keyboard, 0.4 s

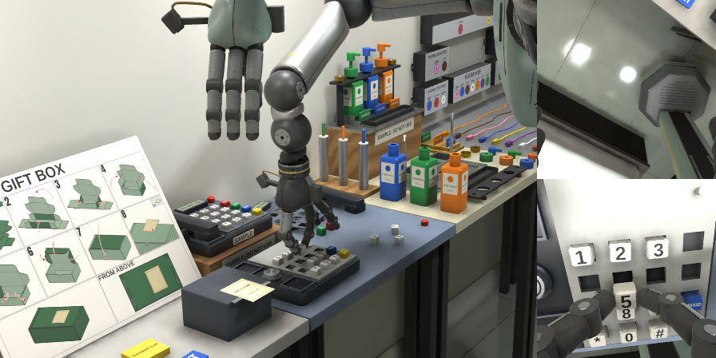R 39 672 1629, 5 100 7, 60 -9 79, 15, tips 0 -18 145, 23 93 136, 0 15 147, -23 93 137. L -39 272 1099, 0 100 0, 16 0 99, 126, tips 0 76 145, 23 -74 147, 0 -74 147, -23 -74 147. Base. Camera 743, -1 31 95, 100 3 0

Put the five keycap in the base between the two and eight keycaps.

R> a1 f12 w1 x15
